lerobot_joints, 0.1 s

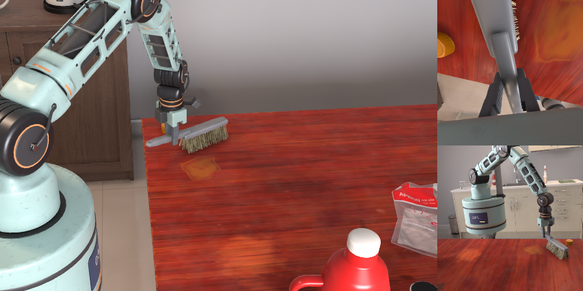R joints -50 62 9 88 -15 32 39, 369 497 40, 0 0 -100, 48 -88 0, 21. Torso joints 185. Camera 249 -995 1045, 14 82 -56, 99 -15 3
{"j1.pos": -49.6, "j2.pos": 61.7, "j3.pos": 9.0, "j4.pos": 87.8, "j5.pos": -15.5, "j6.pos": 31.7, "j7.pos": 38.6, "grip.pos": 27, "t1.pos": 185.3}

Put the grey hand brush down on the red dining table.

{"j1.pos": -49.6, "j2.pos": 61.8, "j3.pos": 8.9, "j4.pos": 87.8, "j5.pos": -15.5, "j6.pos": 31.5, "j7.pos": 38.6, "grip.pos": 0, "t1.pos": 185.3}
